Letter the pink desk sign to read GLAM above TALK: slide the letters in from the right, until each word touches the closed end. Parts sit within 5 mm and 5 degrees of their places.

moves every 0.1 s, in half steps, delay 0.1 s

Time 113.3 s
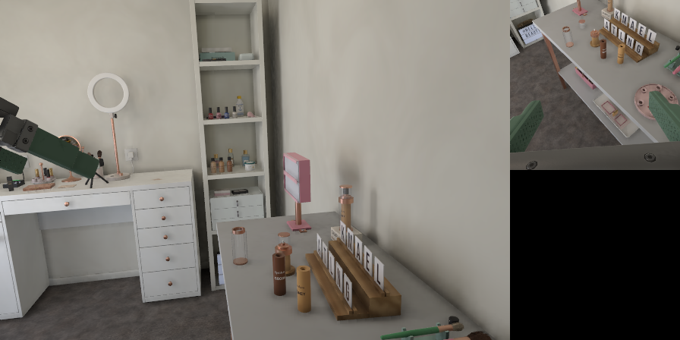C511 R440516350540553575589499454110e324473315

hold
B501502500
B503507500
B506515500
B509522500
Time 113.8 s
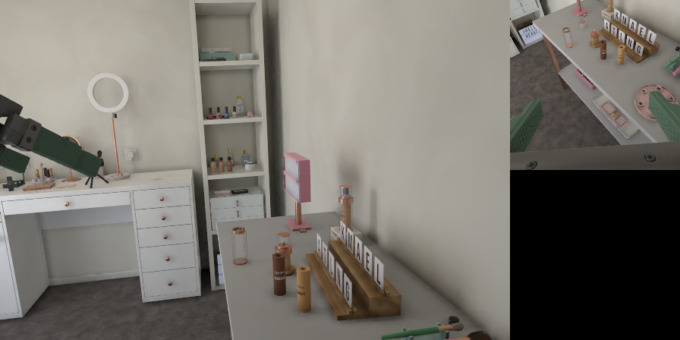C511 R441515352540553575589499454110e325473318

B513529500
B516536500
B518542500
B520548500
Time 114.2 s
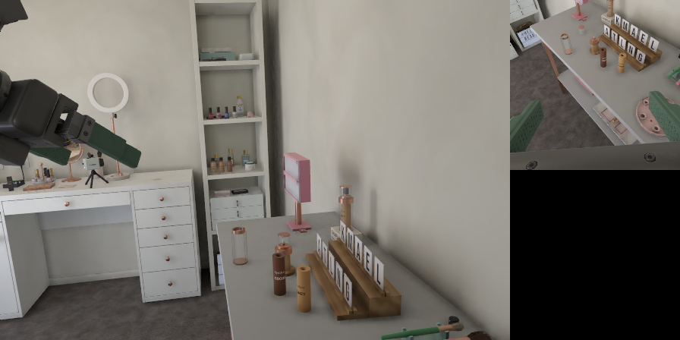C511 R450516366540553575589499454110e334473332

B522552500
R501500502 B524557500
B526560500
B527563499
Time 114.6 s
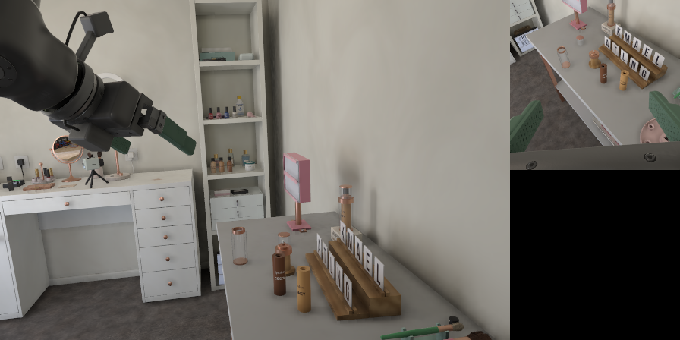C511 R464515388540553575589499454110e347473354

B528565499
B528566500
B529566500
B528566500
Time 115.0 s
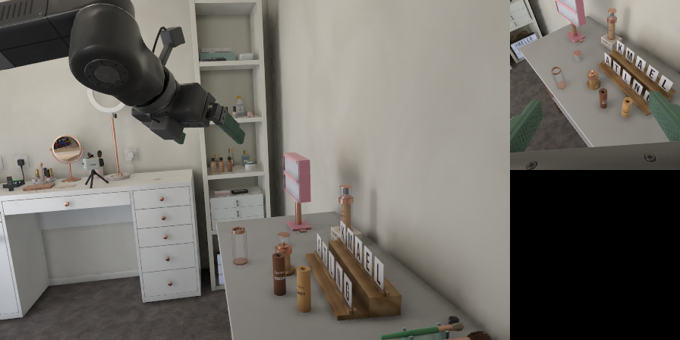C511 R480516414540553575589499453110e364473380

B528565500
B527563500
B526560500
B524556500
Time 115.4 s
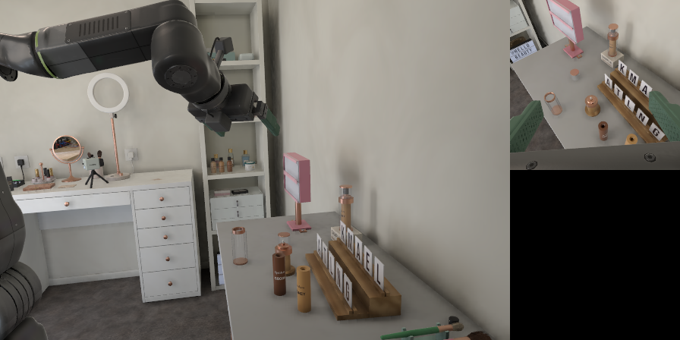C511 R496516440540553575589499453110e379473405

B522551500
B519546500
B517541500
B515534500
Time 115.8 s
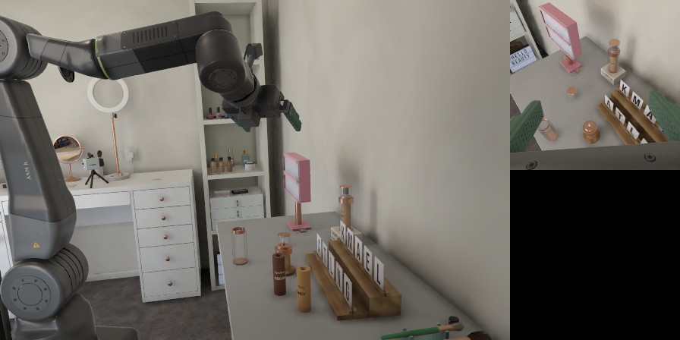C511 R508516458540553575589499453110e391473424

B512528499
B509521499
B506514500
hold
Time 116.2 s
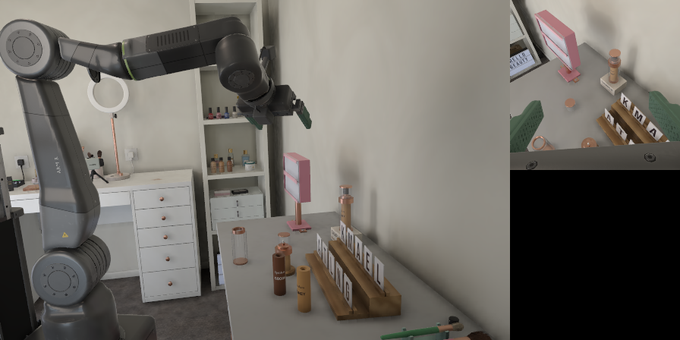C511 R513516467540553575588499453110e397473432

hold
hold
hold
hold
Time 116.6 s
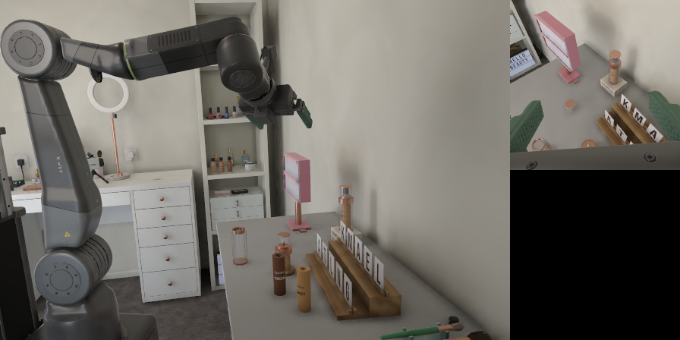C511 R513516467540553575588499453110e397473432

R501504497499498498460
R503506494496498498460
R506510490494494494460
R506514490489492490500
R508518486487488486500
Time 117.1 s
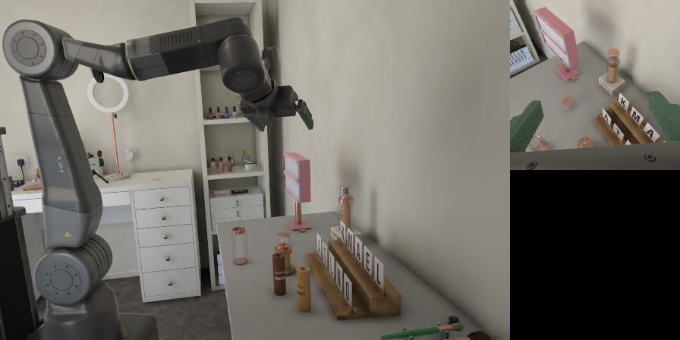C511 R514517466539554574590494456104e398473432

R507518484485486483460
R509522481483482482460
R511526480481480479469
R515532475479476475500
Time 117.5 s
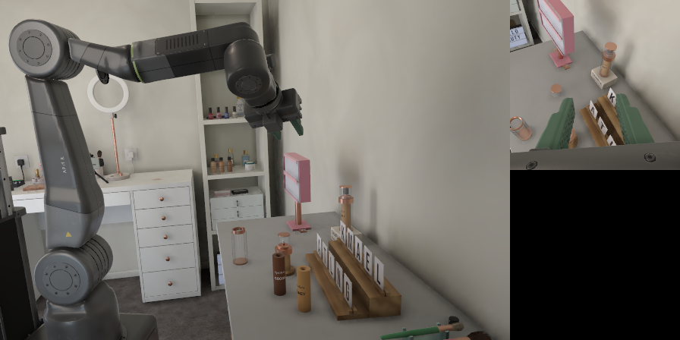C511 R516522462538558572593478469023e402473432

R514534473476472475500
R516534472475470473500
R516534472474468471500
R517536469473464470500
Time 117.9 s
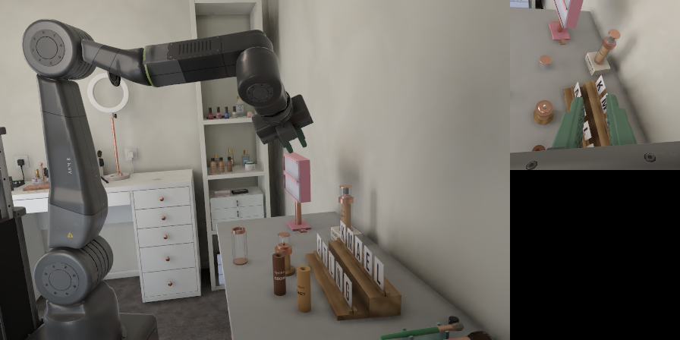C511 R520529456535563569590457494022e409474432

R515538470472460468500
R515538470471458466500
R515536470471454466500
R515536470471452466500
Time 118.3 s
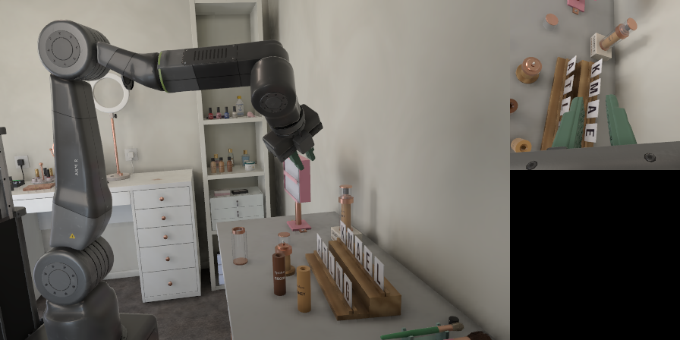C511 R523537450531569565573439530022e417475431

R515536470473450465500
R516534472473448465500
R515536470473446465500
R515536470475444466500
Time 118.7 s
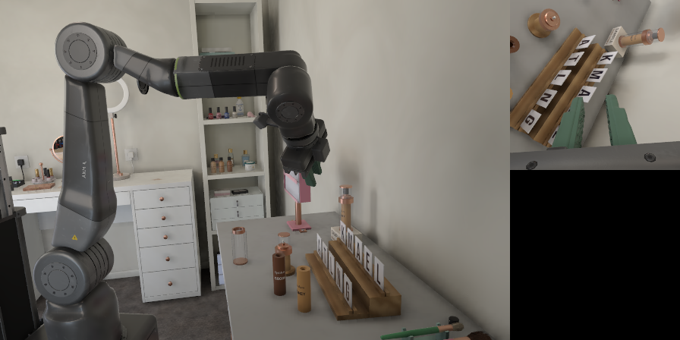C511 R527545444526575561538434565022e425477429

R515536470476442468500
R515536470476442468500
R513536471476440468500
R513534471479440468500
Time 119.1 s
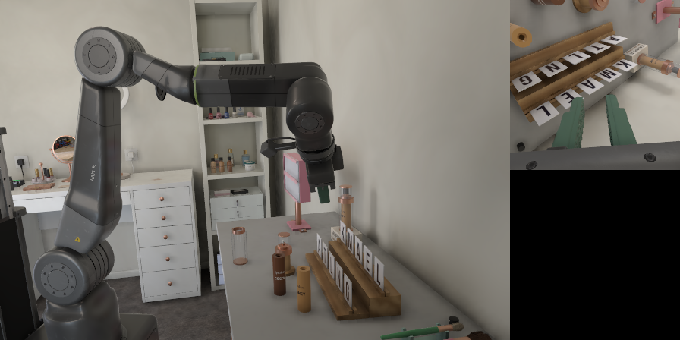C511 R531553437519580557491444582022e434479428

R513534471482442469500
R515536470483442471500
R515536470484442472500
R513536471486444476500
